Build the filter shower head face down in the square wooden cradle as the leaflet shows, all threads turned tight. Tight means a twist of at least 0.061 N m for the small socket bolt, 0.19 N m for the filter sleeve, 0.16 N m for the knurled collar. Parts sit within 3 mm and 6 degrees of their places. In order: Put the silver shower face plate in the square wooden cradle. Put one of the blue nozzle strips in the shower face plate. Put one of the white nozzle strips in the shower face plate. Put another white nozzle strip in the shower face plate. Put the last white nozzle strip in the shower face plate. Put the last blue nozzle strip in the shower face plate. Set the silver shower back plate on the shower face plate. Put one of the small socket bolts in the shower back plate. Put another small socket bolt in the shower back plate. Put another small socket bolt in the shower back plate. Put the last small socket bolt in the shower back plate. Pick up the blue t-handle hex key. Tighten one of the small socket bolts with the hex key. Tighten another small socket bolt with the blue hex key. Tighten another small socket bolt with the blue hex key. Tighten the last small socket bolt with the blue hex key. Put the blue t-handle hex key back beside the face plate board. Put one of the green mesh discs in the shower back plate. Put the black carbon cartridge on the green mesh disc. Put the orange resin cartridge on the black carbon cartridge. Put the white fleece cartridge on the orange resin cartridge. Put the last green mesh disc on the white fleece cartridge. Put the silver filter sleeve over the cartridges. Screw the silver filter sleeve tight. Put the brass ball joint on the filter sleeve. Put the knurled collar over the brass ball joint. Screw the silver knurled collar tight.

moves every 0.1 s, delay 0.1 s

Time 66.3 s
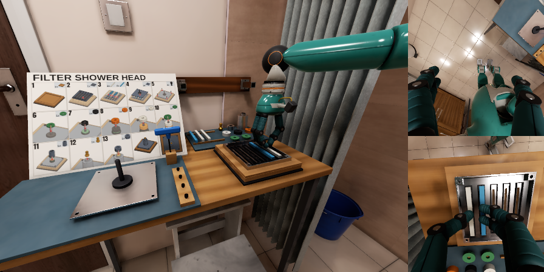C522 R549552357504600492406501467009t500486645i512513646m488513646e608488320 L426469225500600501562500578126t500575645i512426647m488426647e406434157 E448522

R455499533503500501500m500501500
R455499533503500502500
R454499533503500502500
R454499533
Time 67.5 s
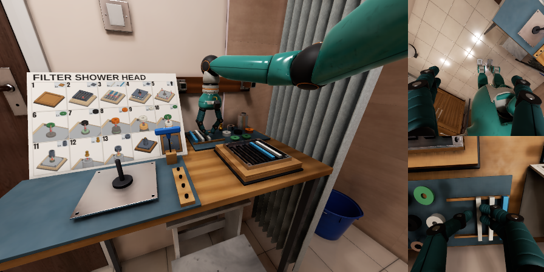C522 R507555389501600500406501467011t500485645i512514647m488514647e561499339 L426469225500600500562500578126t500575645i512426647m488426647e406434157 E448522

R499501500
R498504500
R498508500500500501500
R499508501
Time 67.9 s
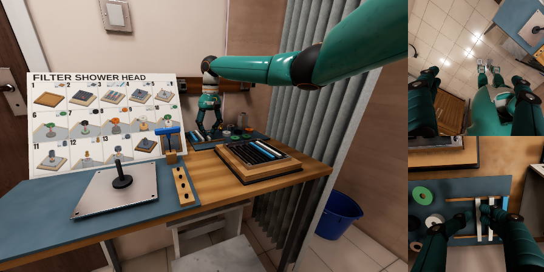C522 R506556389500600500406500467011t500485645i512514647m488514647e561500339 L426469225500600501562500578126t500575645i512426647m488426647e406434157 E448522

R500506501
R500504500
R501504500501501500500
R501504500
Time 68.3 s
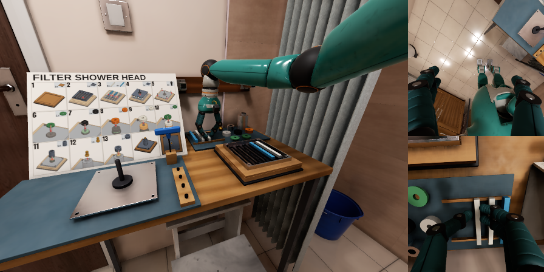C522 R506558389500600500406500467011t500485645i512514647m488514647e560501338 L426469225500600500562500578126t500575645i512426647m488426647e406434157 E448522

R501503501500500500500
hold
hold
hold
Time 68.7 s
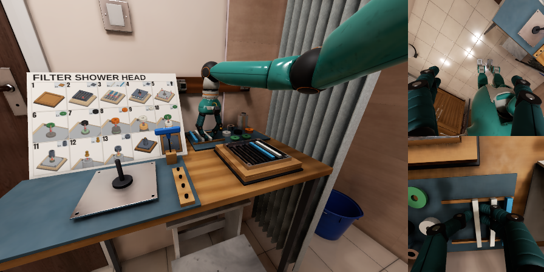C522 R506560389500600500406500467011t500485645i512514647m488514647e561501338 L426469225500600500562500578126t500575645i512426647m488426647e406434157 E448522

Rt500505500i500495500m500495500
hold
Rt500505500i500495500m500495500
Rt500502499i500499499m500498499
Rt500505497i500496498m500496498
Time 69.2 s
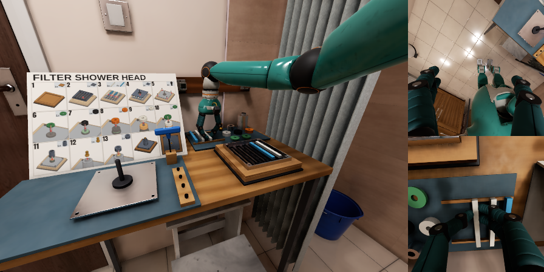C522 R506560389500600500406500467007t500487646i512511647m488512647e561501338 L426469225500600501562500578126t500575645i512426647m488426647e406434157 E448522

Rt500507496i500495497m500495497
Ri500495498m500495498
Rt500506498
hold
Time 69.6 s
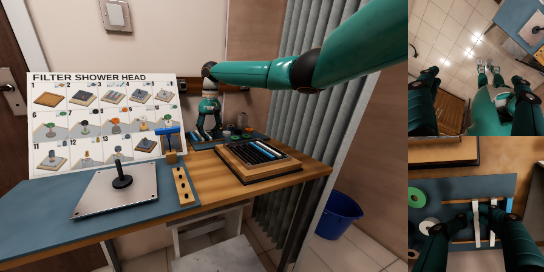C522 R506560389500600500406500467006t500488645i512511646m488511646e561501338 L426469225500600500562500578126t500575645i512426647m488426647e406434157 E448522

hold
R500497500
R500493500
R500491500
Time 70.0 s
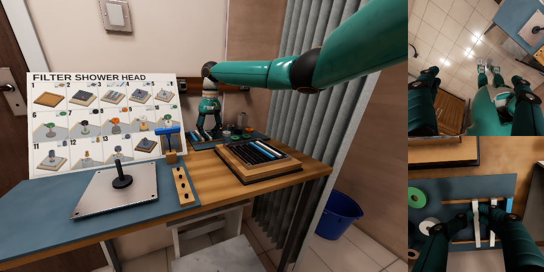C522 R506559389500600500406500467006t500488645i512511646m488511647e561501338 L426469225500600500562500578126t500575645i512426647m488426647e406434157 E448522

R501491499
R505490494499500500500
R511490487498500499500
R519490478498500499500
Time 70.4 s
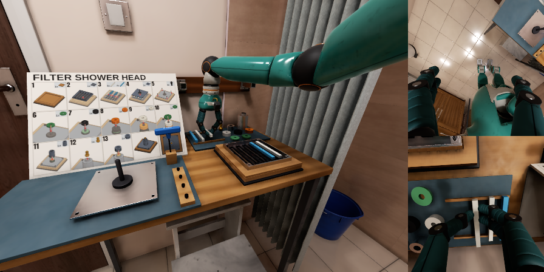C522 R507555388500600500406500467006t500488645i512511646m488511647e562499339 L426469225500600500562500578126t500575645i512426647m488426647e406434157 E448522

R526490471498500499500
R531491465498500499500
R534491462497500499500
R535492461497500499500
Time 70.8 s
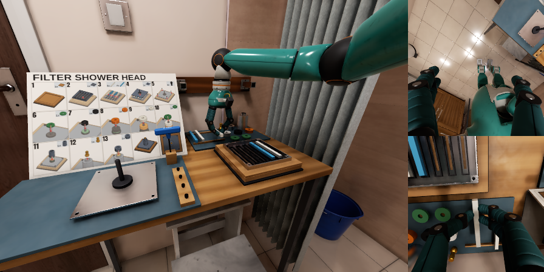C522 R517551377501600498406500467006t500488645i512511646m488511647e577496336 L426469225500600501562500578126t500575645i512426647m488426647e406434157 E448522

R535493461497500499500
R535494461497501499500e540483480
R534496462497501498500
R531501466496500498500
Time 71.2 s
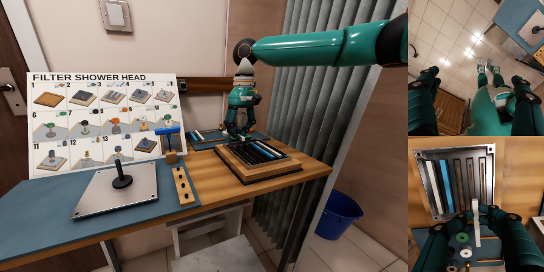C522 R532547360502600495406501467006t500488645i512511646m488511647e596487328 L426469225500600501562499578126t500575645i512426647m488426647e406434157 E448522

R525504472 L500499500500500500500
R517509481498500499500
R508511491
R502510497
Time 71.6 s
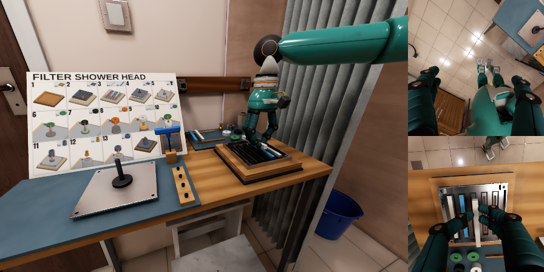C522 R542549348504600492406501467006t500488645i512511646m488511647e607487320 L426469225500600501562499578126t500575645i512426647m488426647e405434157 E448522

R501508499499500500500
R500504500
hold
hold
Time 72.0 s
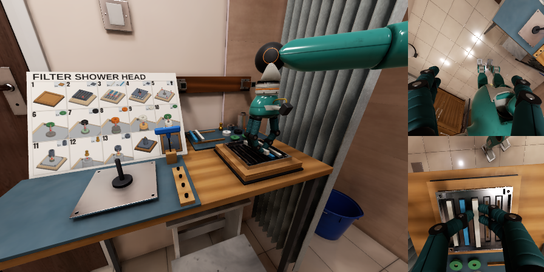C522 R543552347504599490406501467006t500488645i512511646m488511647e608488320 L426469225500600500562499578126t500575645i512426647m488426647e405434157 E448522

hold
R500502502
R501503503
R501502503500501500500
R500501501
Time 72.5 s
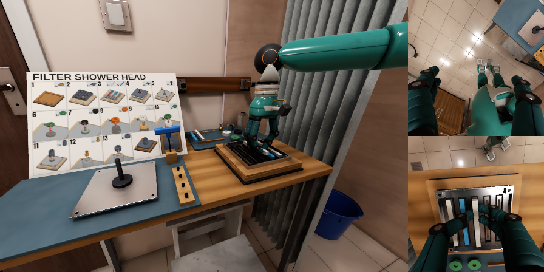C522 R543553347504599491406501467006t500488645i512511646m488511647e607488320 L426469225500600500562500578126t500575645i512426647m488426647e406434157 E448522

hold
hold
R500500499501499500500
R500501499
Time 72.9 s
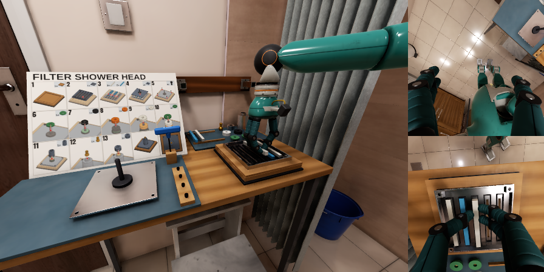C522 R543553348504599491405501468006t500488645i512511646m488511647e607489320 L426469225500600500562500578126t500575645i512426647m488426647e406433157 E448522

R501502499
R500503500
R500504500
R500503501
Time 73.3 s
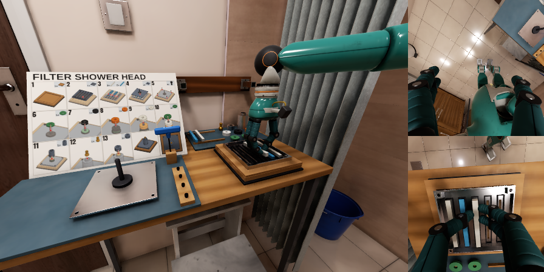C522 R543554347504600491406501467006t500488645i512511646m488511647e607489320 L426469225500600500562500578126t500575645i512426647m488426647e405433157 E448522

R500502501
R499500502
hold
R500500501
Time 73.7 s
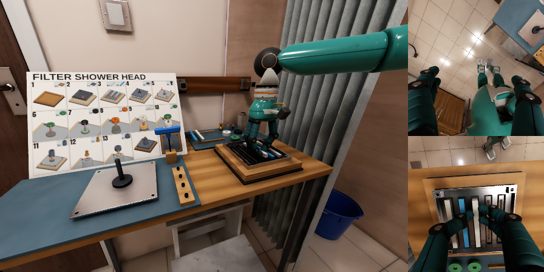C522 R543555348504600491406501467006t500488645i512511646m488511647e607489320 L426469225500600500562499578126t500575645i512426647m488426647e405434157 E448522

hold
hold
Rt500505498i500496499m500496499
Rt500502500i500499500m500499500
Rt500499500i500501500m500501500
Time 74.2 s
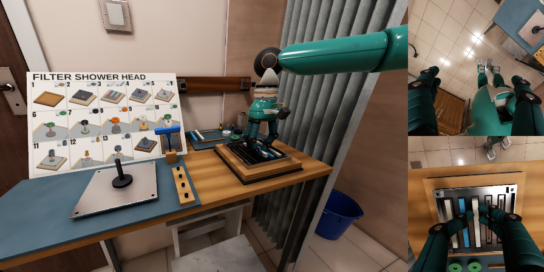C522 R543555348504600491406501467006t500488645i512511647m488512647e607489320 L426469225500600500562499578126t500575645i512426647m488426647e405434157 E448522

Rt500498500i500502500m500502500
Rt500497500i500503500m500503500
hold
hold
